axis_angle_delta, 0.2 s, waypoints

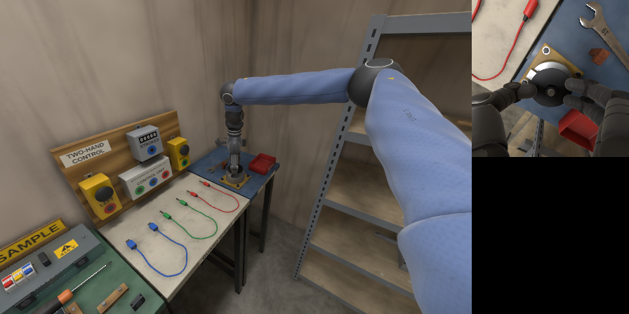R 852 -190 71, 0 0 -100, 97 -25 0, 44, tips 0 -33 159, 15 32 160, -15 33 160. Base. Head -13 31. Camera 143 -26 583, 83 -20 -52, -23 -97 0

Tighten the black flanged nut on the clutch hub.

position: -0.1 0.0 -0.6; rotation: 0.02 0.08 -1.00 5.9; gripper: 4.8; thumb: 0.0 0.0 0.0; index: 0.0 0.4 0.2; middle: 0.0 0.2 0.2
base: 0.0 0.0 0.0
head: 0.1 -0.2
